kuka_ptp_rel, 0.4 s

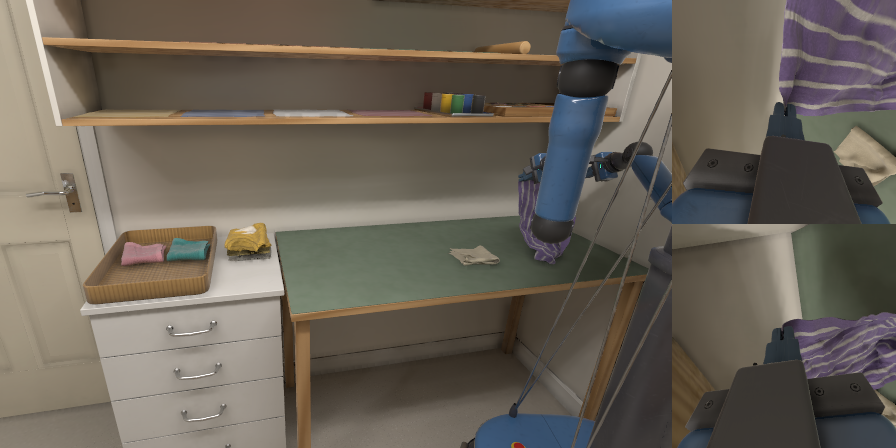R joints -5 -1 124 7 -65 83, 579 -143 290, 83 19 -53, -52 -12 -85, 3. L joints -32 -3 126 -37 -77 -53, 526 96 290, 83 19 -53, -52 -11 -85, 2. Torso joints 766. Base. Camera -848 753 620, 93 2 -36, 3 -100 2

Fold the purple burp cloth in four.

R: PTP_REL {A1 0.17, A2 -0.69, A3 2.84, A4 1.00, A5 5.96, A6 -0.49}
R: GRIP(0.0)
L: PTP_REL {A1 -1.47, A2 -0.46, A3 2.25, A4 -6.30, A5 4.68, A6 1.09}
L: GRIP(0.0)
